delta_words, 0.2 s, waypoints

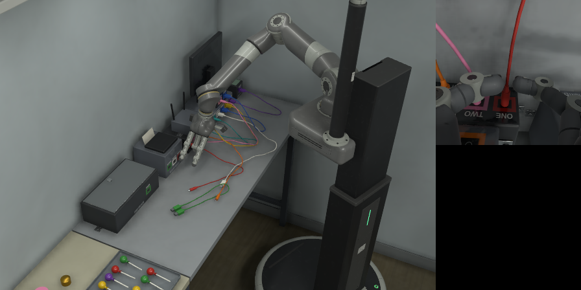R -61 1481 1982, -13 99 6, -41 0 -91, 10, tips 0 -18 158, 30 125 157, 0 15 160, -30 124 157. Base. Camera 1523, 1 60 80, 100 -1 0

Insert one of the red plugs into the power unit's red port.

R right 1 up 3 open 1i500500500m500500500r500500501 B500500500
